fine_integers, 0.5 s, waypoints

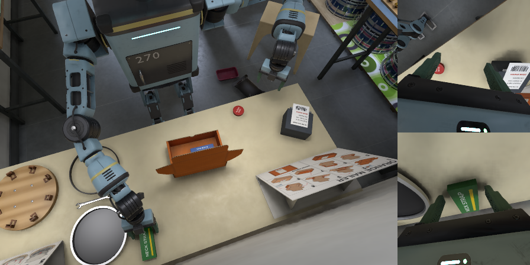R 678 -267 861, 43 -3 -90, 8 100 0, 85. L 248 449 980, 1 0 -100, 71 70 1, 93. Base. Camera 761 -58 1873, -39 12 -91, 31 95 -1
67806,-26689,86099,1030,26939,-260,8536,24810,44916,98018,12129,28883,105,9257,0,0,0

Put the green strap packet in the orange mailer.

67773,-26680,85947,1027,26918,-262,4936,24800,44910,98010,12130,28884,101,9257,-8,-1,0
